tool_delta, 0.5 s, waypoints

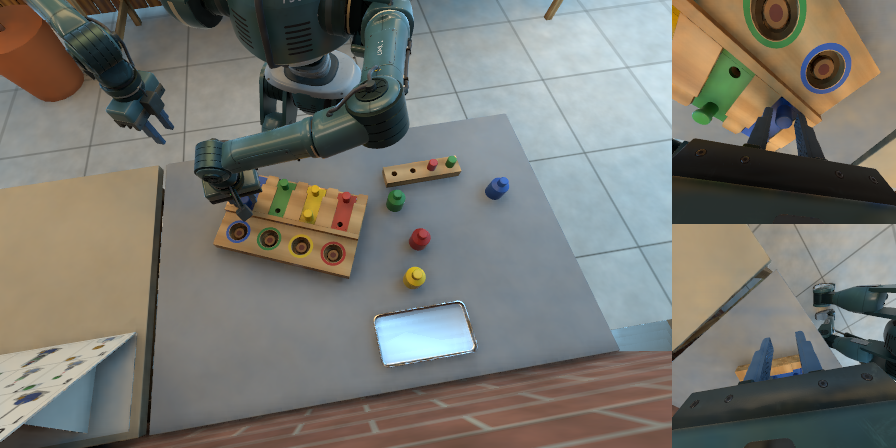R -410 556 467, 0 100 0, 25 0 97, 32. L -241 666 346, -4 99 14, -96 0 -27, 32. Base. Camera 728, -3 92 39, 100 3 0

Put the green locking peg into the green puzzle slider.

R500500500 L493435434500502500505 B500500500
